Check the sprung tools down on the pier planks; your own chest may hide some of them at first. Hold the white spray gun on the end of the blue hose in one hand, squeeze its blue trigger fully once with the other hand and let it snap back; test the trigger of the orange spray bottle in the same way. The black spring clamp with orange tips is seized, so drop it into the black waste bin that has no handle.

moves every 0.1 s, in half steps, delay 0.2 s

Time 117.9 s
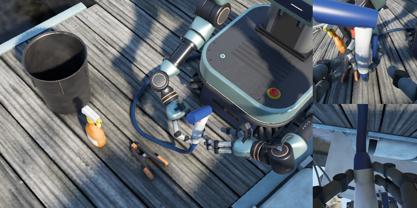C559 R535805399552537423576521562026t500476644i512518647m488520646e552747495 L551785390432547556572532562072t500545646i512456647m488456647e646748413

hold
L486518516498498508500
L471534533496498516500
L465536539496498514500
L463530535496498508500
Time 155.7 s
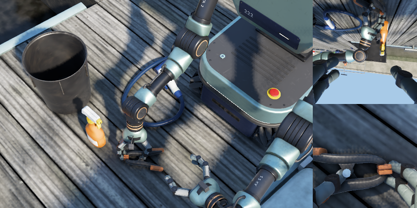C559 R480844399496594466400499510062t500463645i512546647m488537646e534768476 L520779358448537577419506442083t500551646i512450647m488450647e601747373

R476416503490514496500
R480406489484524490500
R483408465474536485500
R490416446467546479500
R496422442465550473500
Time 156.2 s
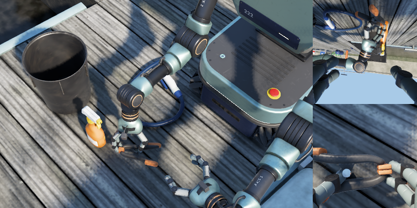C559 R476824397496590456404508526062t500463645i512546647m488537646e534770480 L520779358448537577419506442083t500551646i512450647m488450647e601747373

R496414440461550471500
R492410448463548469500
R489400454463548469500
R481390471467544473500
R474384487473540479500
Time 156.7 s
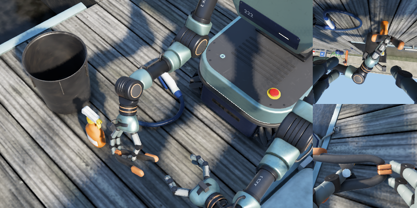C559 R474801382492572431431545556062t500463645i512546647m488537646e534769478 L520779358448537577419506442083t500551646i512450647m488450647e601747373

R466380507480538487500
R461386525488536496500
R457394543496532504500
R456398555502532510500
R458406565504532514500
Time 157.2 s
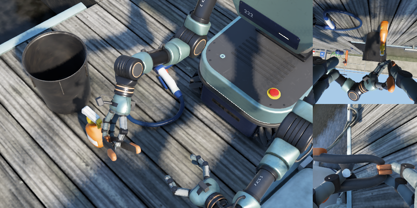C559 R463768387470562428458560569062t500463645i512546647m488537646e532768478 L520779358448537577419506442083t500551646i512450647m488450647e601747373

R460408573504534516500
R464412579504534514500
R466416583502536512500
R467426593504542510500
R465444599506544508500
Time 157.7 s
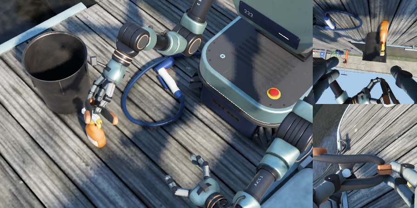C559 R453747405444559442473554580062t500463645i512546647m488537646e527767479 L520779358448537577419506442083t500551646i512450647m488450647e601747373

R457470603512546504500
R447498606518546499500
R439526600524542495500
R439546592526536491500
R439560588528532487500
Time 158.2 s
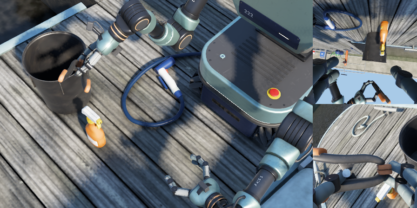C559 R438744435426565480510540591062t500463645i512546647m488537646e518765485 L520779358448537577419506442083t500551646i512450647m488450647e601747373

R441564586530530485500
R445560590530530485500
R449554596528530487500
R455548597526528489500
R461540595524526489500
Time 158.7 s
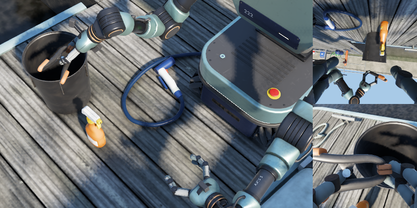C559 R423760460435574518539513591062t500463645i512546647m488537646e508761496 L520779358448538577419506442083t500551646i512450647m488450647e601747373

R472526577518522491500
R482514555512516496500
R493504526
R500500508502502500500
hold
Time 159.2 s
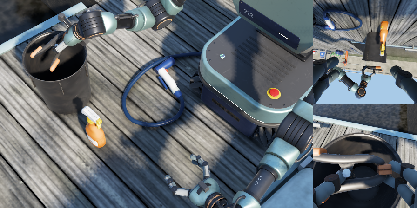C559 R418766475442574535552500585062t500463645i512546647m488537646e503758503 L520779358448538577419506442083t500551646i512450647m488450647e601747373

hold
R500496500
hold
R500496500
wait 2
R494518504
R486542508
R482560511
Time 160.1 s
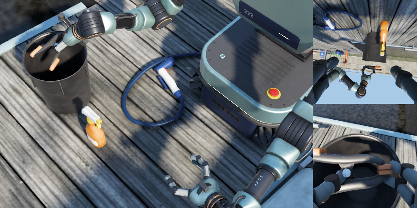C559 R417767476442574535552500585062t500463645i512546647m488537646e504758503 L520779358448538577419506442083t500551646i512450647m488450647e601747373

R480562511
R484554510
R488540508t500527493i500469494m500486498
R494520506t500509499i500489500m500495500
R498506502t500499500i500501500m500501500
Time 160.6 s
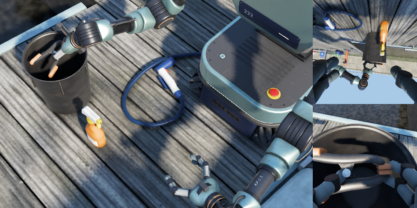C559 R413781478443574536552500585062t500463645i512546647m488537646e506760506 L520779358448538577419506442083t500551646i512450647m488450647e601747373

Rt500498500i500502500m500502500
Rt500498500i500503500m500503500
Rt500497500i500504500m500504500
Rt500488500i500509500m500512500
Rt500490500i500506500m500510500
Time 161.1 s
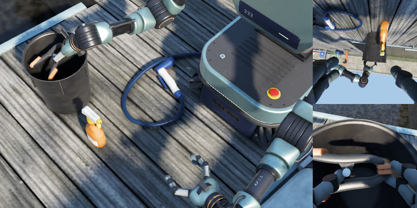C559 R412783478442574535552500585069t500459645i512549647m488540646e506760506 L520779358448538577419506442083t500551646i512450647m488450647e601747373

Ri500501500
Ri500496499
hold
Ri500497500
hold
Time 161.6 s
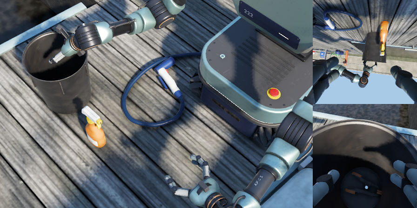C559 R412783478442574535552500585084t500449645i512551646m488550646e506760506 L520779358448538577419506442083t500551646i512450647m488450647e601747373

hold
R508474498
R514450492
R520426487
R526418485
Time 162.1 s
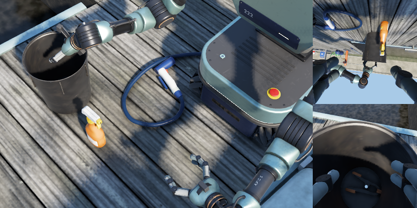C559 R414777477442574535552500585084t500449645i512550647m488550646e505760505 L520779358448538577419506442083t500551646i512450647m488450647e601747373

R528412485
R526418485
R520434487
R514454492
R506476496
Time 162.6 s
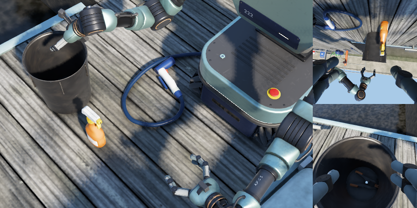C559 R420758474442574535552500585084t500449645i512550647m488550646e502757500 L520779358448537577419506442083t500551646i512450647m488450647e601747373

R502488500
hold
hold
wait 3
R502500500
hold
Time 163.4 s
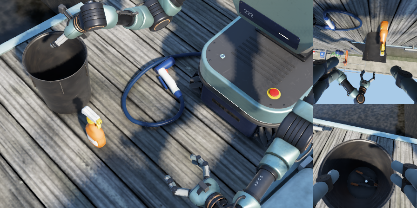C559 R421755473442574535552500585084t500449645i512550647m488550646e501756499 L520779358448538577419506442083t500551646i512450647m488450647e601747373

hold
hold
hold
hold
hold
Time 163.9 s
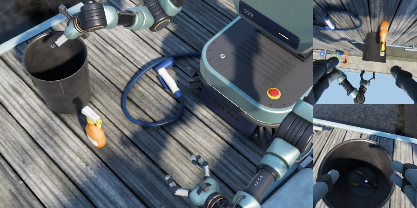C559 R421755473442574535552500585084t500449645i512550647m488550646e502756499 L520779358448538577419506442083t500551646i512450647m488450647e601747373

hold
hold
hold
hold
hold
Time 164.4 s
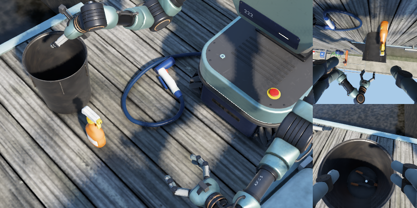C559 R421755473442574535552500585084t500449645i512550647m488550646e502756499 L520779358448538577419506442083t500551646i512450647m488450647e601747373

done
